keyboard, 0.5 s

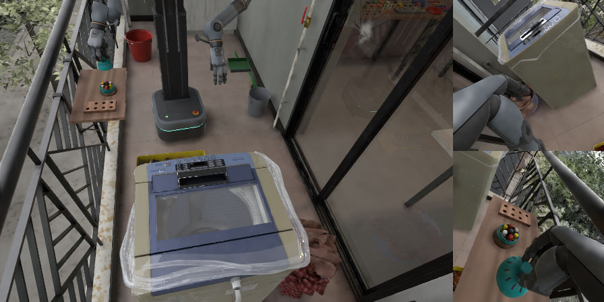R -585 833 1270, 1 100 0, -21 0 -98, 18, tips 17 28 123, 25 63 125, 6 62 124, -13 42 57. L 11 824 1176, 0 100 0, -29 0 96, 96, tips 17 13 122, 29 -106 123, 6 -107 125, -18 -107 121. Base. Camera 1770, 7 77 63, 100 -9 0

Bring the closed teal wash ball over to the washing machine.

R> d20 r6 s68 x15 thumb 0 2 0 index 0 -1 -1 middle 0 -1 0
